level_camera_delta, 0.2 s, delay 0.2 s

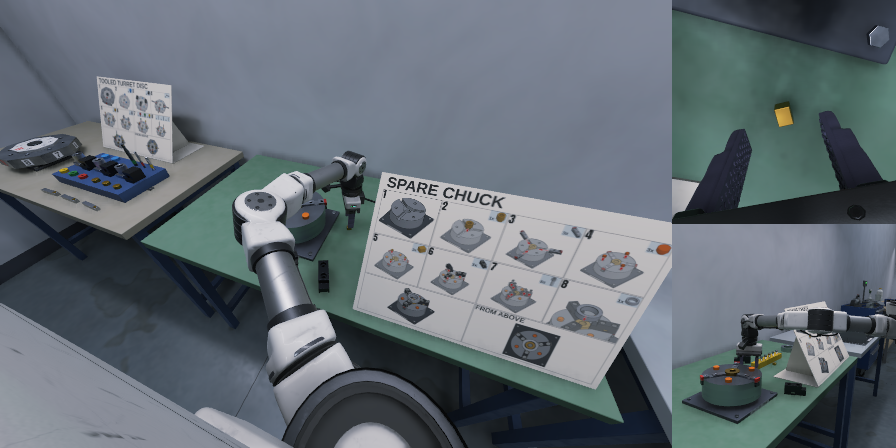R 50 561 606, 0 100 0, -11 0 99, 54. Base. Camera 614, 0 70 72, 100 0 0

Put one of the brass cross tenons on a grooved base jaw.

R500532500500499500480 B500500500
